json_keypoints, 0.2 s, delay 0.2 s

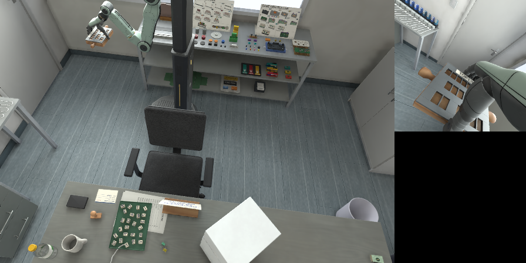R 540 41 333, 0 0 -100, 100 0 0, 115, tips 20 -20 144, 27 132 145, 5 131 148, -16 131 143. Base. Camera -505 1452 1500, 8 -54 -84, -97 -23 5
{"arm": {"points": [540.2, 41.3, 453.5, 472.6, 41.2, 333.5, 607.8, 40.7, 333.4], "thumb": [19.7, -20.2, 143.5], "index": [27.3, 132.1, 144.9], "middle": [5.5, 131.1, 148.3], "ring": [-16.2, 131.1, 142.9]}, "base": [0.0, 0.0, 0.000]}

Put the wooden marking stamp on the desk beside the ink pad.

{"arm": {"points": [538.6, 41.5, 456.8, 471.2, 41.2, 336.7, 606.4, 40.7, 336.9], "thumb": [15.6, 1.2, 147.7], "index": [26.4, 114.8, 150.0], "middle": [6.9, 115.5, 150.2], "ring": [-15.6, 124.5, 144.6]}, "base": [66.5, 0.0, -0.002]}
